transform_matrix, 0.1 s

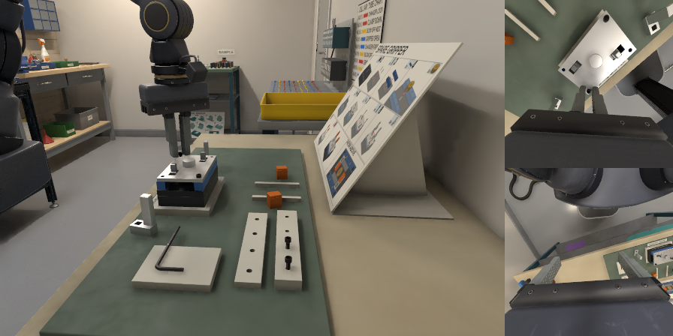R 274 -121 320, 0 0 -100, 0 100 0, 110. L 383 300 84, 0 0 -100, -63 -78 0, 12. Base. Camera 693 -208 266, -29 89 -36, 95 31 -1
right matrix: -1.000 0.000 -0.002 0.274 0.000 1.000 -0.001 -0.121 0.002 -0.001 -1.000 0.320; gripper: 0.110
left matrix: 0.777 -0.630 -0.002 0.383 -0.630 -0.777 -0.003 0.300 0.000 0.003 -1.000 0.084; gripper: 0.012
base: 0.000 0.000 0.000

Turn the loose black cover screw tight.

right matrix: -1.000 0.000 -0.001 0.273 0.000 1.000 -0.001 -0.121 0.001 -0.001 -1.000 0.320
left matrix: 0.963 -0.269 0.000 0.384 -0.269 -0.963 0.000 0.300 -0.001 0.000 -1.000 0.084; gripper: 0.000
